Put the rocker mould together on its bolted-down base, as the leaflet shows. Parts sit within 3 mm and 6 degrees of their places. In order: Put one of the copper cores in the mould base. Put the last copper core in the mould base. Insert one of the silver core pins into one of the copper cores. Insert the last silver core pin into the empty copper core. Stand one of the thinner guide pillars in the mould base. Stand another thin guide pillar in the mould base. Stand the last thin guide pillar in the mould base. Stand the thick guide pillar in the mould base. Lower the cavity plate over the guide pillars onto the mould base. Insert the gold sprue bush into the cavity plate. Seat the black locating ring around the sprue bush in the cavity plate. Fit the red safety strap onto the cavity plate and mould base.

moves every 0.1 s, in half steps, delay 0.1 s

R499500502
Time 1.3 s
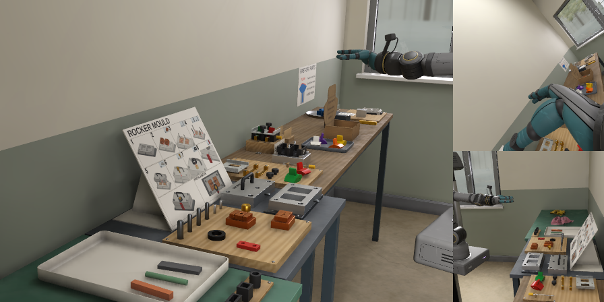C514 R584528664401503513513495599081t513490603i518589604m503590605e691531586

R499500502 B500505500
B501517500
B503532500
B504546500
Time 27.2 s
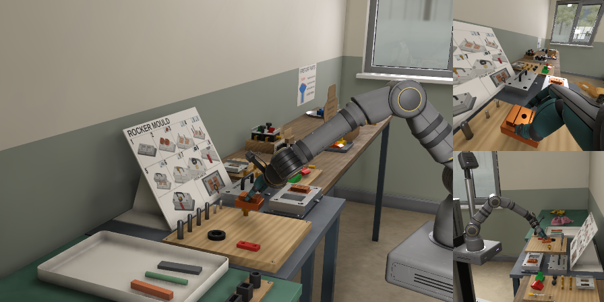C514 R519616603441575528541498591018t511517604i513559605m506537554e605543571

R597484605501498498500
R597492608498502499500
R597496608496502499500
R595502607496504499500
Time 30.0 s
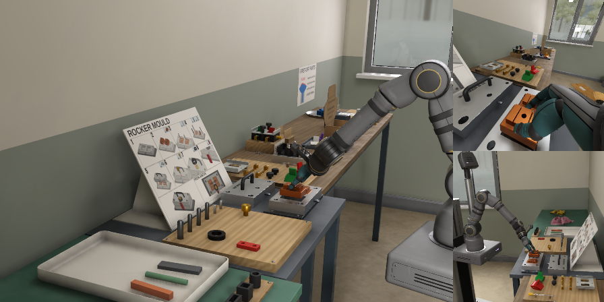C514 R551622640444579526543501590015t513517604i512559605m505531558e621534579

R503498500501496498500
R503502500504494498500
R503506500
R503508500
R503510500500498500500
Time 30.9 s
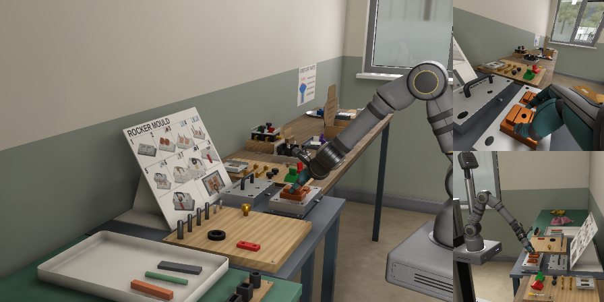C514 R552625640444579525540499592015t513517604i512559605m505531558e620535580

R501514498
R503512500
R503510500
hold
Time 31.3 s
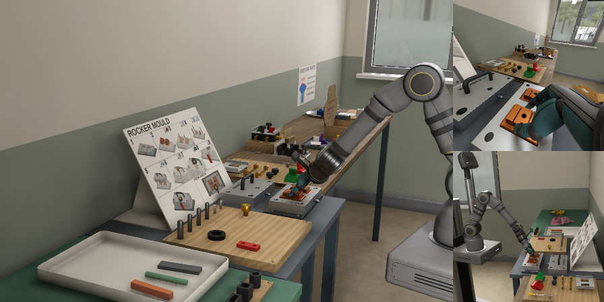C514 R551628640444579525540499592015t513517604i512559605m505531558e618536580

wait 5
R503498500
hold
hold
hold
R502500501t502517496i503483496
Rt499500500i500499500
Rt500499500i500501500
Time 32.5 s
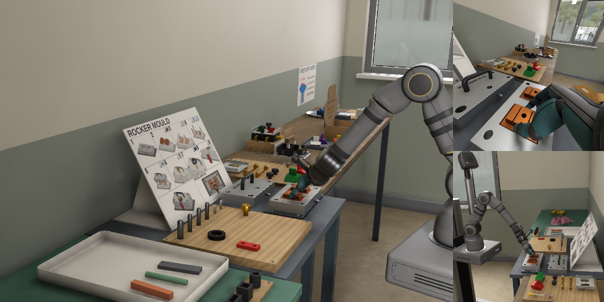C514 R551629640444579525540499592016t513517604i512560605m505531558e617536581

Rt500499500i500501500
Rt500499500i500502500
Rt500498500i500502500
Rt500493499i500508499m500502502
Ri500506500m500503503
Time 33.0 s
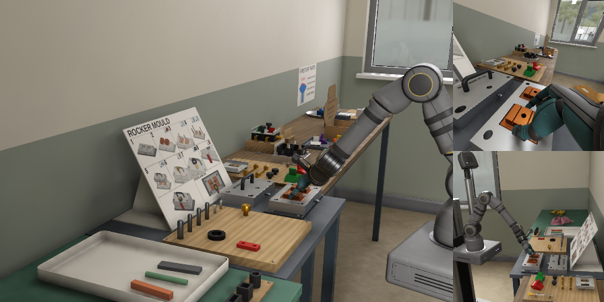C514 R552629640444579525540499592021t513514605i512563606m505531558e617536581

Rt500496500i501504500m500504504
Rt500501500
R504492498m500503502
R514476493500498500500
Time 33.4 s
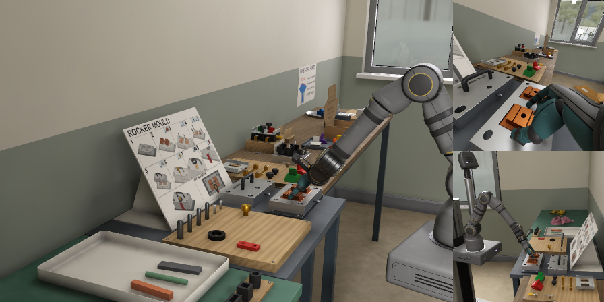C514 R552629640444579525540499592029t513509604i513568605m505535562e617536581

R512462486499492502500
R494454482499482504500
R466460482498470506500
R436468483498460506500
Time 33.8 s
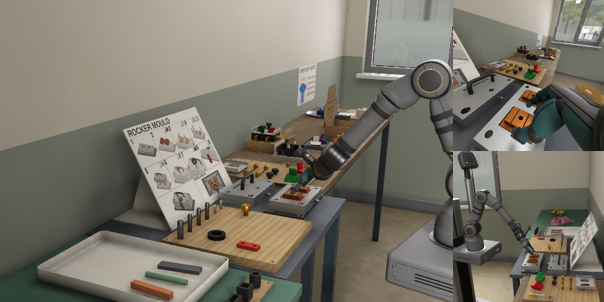C514 R552623638442578522534500594029t513511604i513568605m505536562e622534579

R416480484497454503500
R407486486497452500500
R404492487497450500500
R403496488497450500500
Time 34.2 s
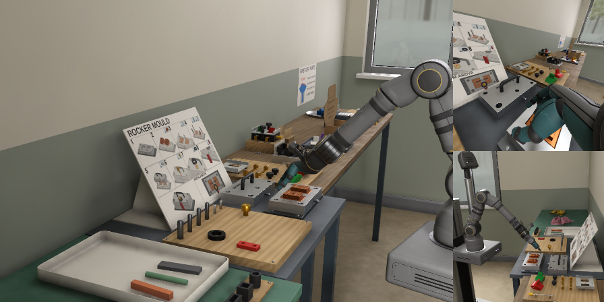C514 R539620635437578505510501599029t513511604i513568605m505536562e622534579

R401498490499448502500
R401498490500448503500
R401500490502448501500
R401502490503450503500
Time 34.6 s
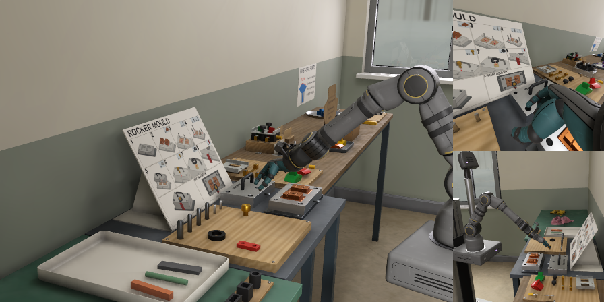C514 R523620632438577487481502598029t513511604i513568605m505536562e616538583

R403506488503452503500
R411512488502456504500
R427516488500464503500
R445522488500476503500
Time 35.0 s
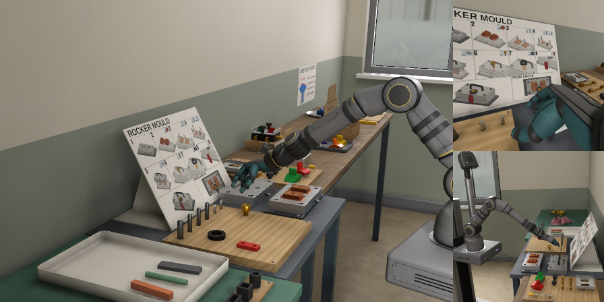C514 R508621629443577472456500590029t513511604i513568605m505536562e609545590

R464520490
R481514494
hold
hold
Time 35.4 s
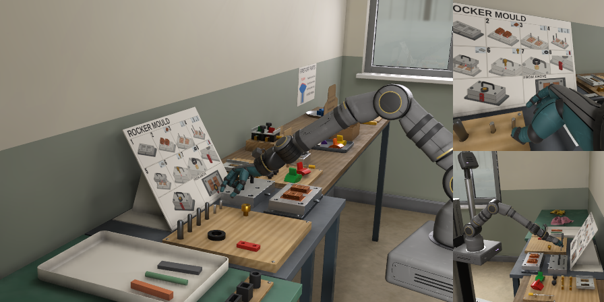C514 R502624627445577468449500586029t513511604i513568605m505536562e605551594

hold
R493508496t500503500i500497500
R486518491t500509500i500492500
R482524490t500512500i500488500
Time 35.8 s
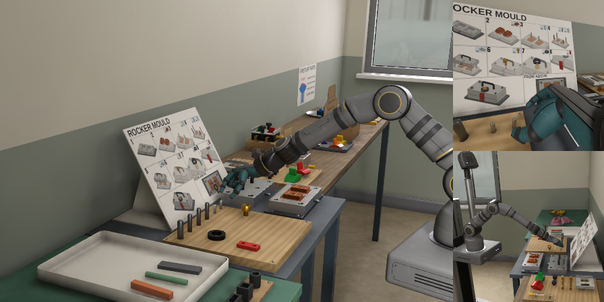C514 R501625627445577468449500586027t513512604i513567605m505536562e605551595

R484522491t500507500i500493499
R485522493t500499500i500498500
R488518492t500502500i500497500
R491512495
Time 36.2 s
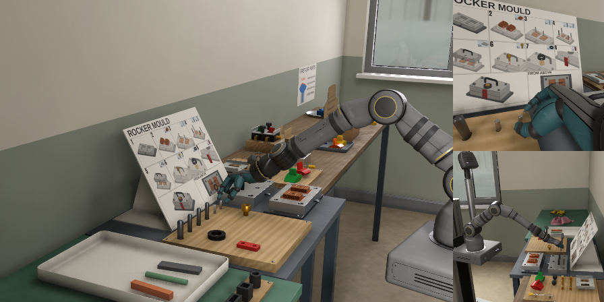C514 R498629625445577468449500586016t513519604i513559605m505536562e603554595

hold
Rt500505499i500494498
R500500500t501515496i502483495m500500498
Rt500501500i500498500m501500500
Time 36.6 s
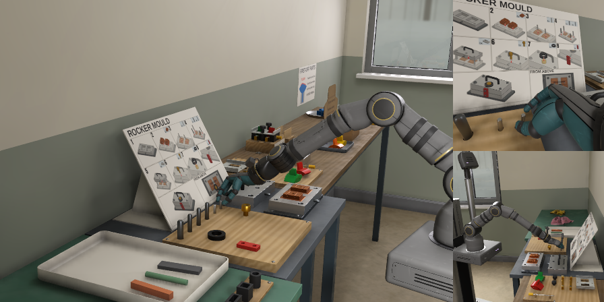C514 R497630625445577468449500586009t513523604i513554605m505536562e602555595

Rt500507498i501493498m500500499
Rt499495502i499506502m500500501
Rt500501500i500499500m500500499
Rt500501500m500500497
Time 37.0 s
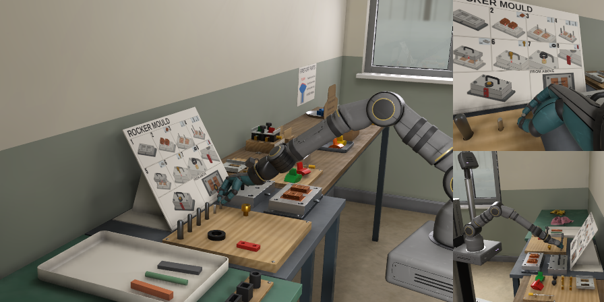C514 R497630625445577468449500586003t513527603i514549604m505536562e601556595

Rt500504499i500497499m500500497
Rt500499501i500502501m500500502
Rt500501501i500500501
Rt500499501i500502501
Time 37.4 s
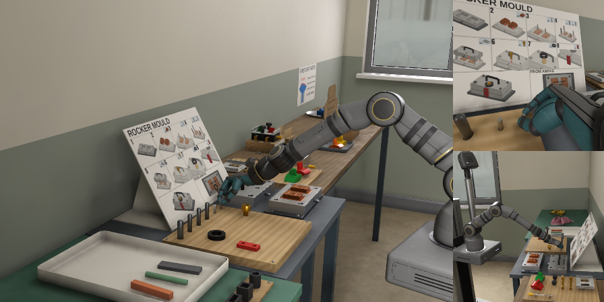C514 R497630625445577468449500586002t513528604i514549604m505536561e601556595

Rt500505499i500496499m500500498
Rt500501500i500499500m500501500
Rt500504501i500497501m500500501
Rt500501500i500501500m500500501
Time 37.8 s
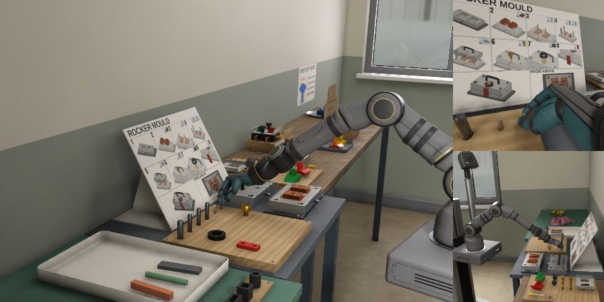C514 R497630625445577468449500586001t513529604i513548605m505537561e601556595

Rt501504498i501496498m500500498
R502490501m500500497
R502474501t500507498i501493498
R502454501m500500497
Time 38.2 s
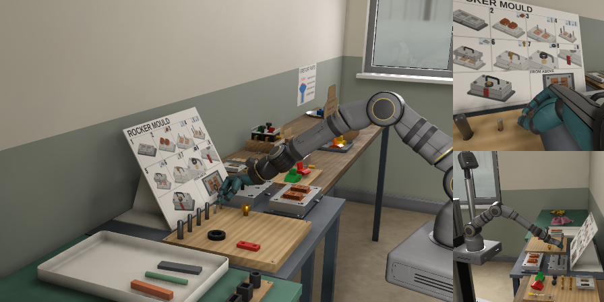C514 R497630625445577468449500586000t513530603i514547604m505537560e601555595

R505436504502500501500
R521428510503502503500m500500497
R546424523503506503500m500500497
R574432539503510503500
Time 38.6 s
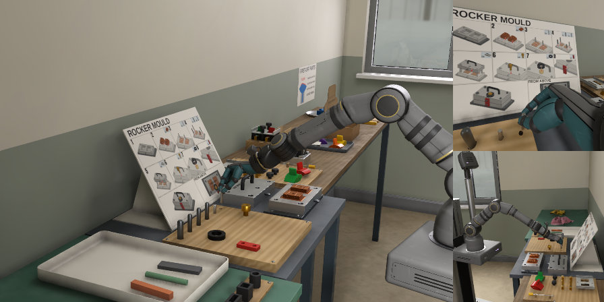C514 R499620626444577469450498586000t512531604i514547605m505537557e602551589

R598446551502514501500
R613464559500516500500
R619478561498518499500
R620488562498520499500
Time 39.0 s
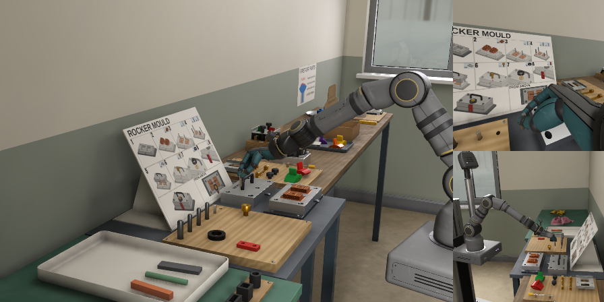C514 R514612634441576474457497590000t512531604i514547605m505537555e614542590

R623494562498522499500
R623498562498524499500
R624500563500526500500
R623502562499528502500
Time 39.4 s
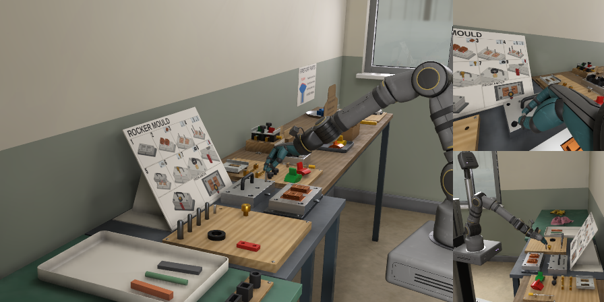C514 R534610644438576481468498595000t512531604i514547605m505537555e629537595

R623502562500530503500
R611508557499528502500
R595516549498524499500
R567528536498516496500
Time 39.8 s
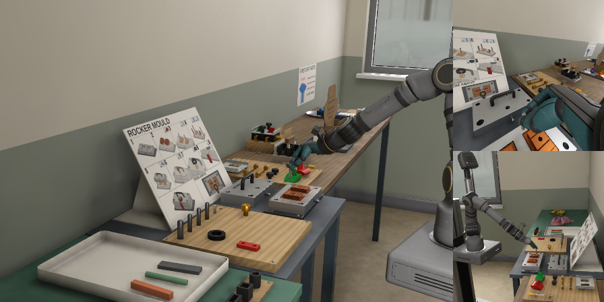C514 R553611654435576491484498599000t512531604i514547605m505537555e643535597

R539534522498510496500
R518530510t502506498
R506520505
hold
